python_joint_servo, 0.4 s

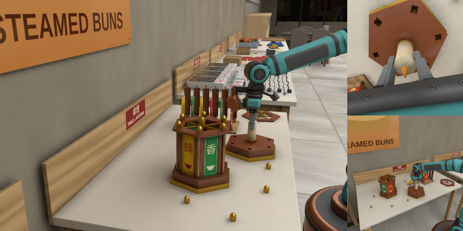R joints -23 -4 113 0 71 23, 557 211 118, 1 0 -100, 0 100 0, 35. Camera 417 1602 580, 32 -90 -29, -94 -33 0
arm.servo_j([-0.402, -0.073, 1.969, -0.002, 1.237, 0.404])
arm.gripper.move(0.035)

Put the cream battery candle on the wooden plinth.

arm.servo_j([-0.401, -0.065, 1.986, -0.001, 1.220, 0.402])
arm.gripper.move(0.000)
